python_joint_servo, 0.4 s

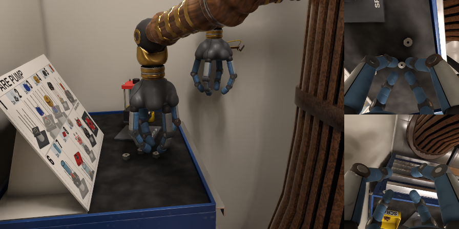R joints -9 -44 15 121 10 -78 -61, 200 -329 104, 0 0 -100, 54 84 0, 62, tips 0 -40 179, 41 0 179, -1 41 178, -40 0 179. L joints 42 30 -112 85 28 -75 93, 438 1 41, 0 0 -100, -89 -46 0, 31, tips 0 25 179, 24 0 179, 0 -25 179, -24 0 179. Torso joints 844. Base. Camera 490 804 382, -11 -94 -31, -99 13 -2
right.servo_j([-0.164, -0.767, 0.257, 2.108, 0.181, -1.360, -1.062])
right.gripper.move(0.062)
right.move_thumb(0.000, -0.040, 0.179)
right.move_index(0.041, 0.000, 0.179)
right.move_middle(-0.001, 0.041, 0.178)
right.move_ring(-0.040, 0.000, 0.179)
left.servo_j([0.725, 0.518, -1.963, 1.490, 0.496, -1.308, 1.624])
left.gripper.move(0.031)
left.move_thumb(0.000, 0.025, 0.179)
left.move_index(0.024, 0.000, 0.179)
left.move_middle(0.000, -0.025, 0.179)
left.move_ring(-0.024, 0.000, 0.179)
torso.move(0.844)
base.move(0.000, 0.000, 0.000)

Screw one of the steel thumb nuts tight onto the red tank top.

right.move_thumb(0.000, -0.041, 0.179)
left.servo_j([0.718, 0.516, -1.956, 1.487, 0.496, -1.309, 1.623])
left.move_index(0.025, 0.000, 0.179)
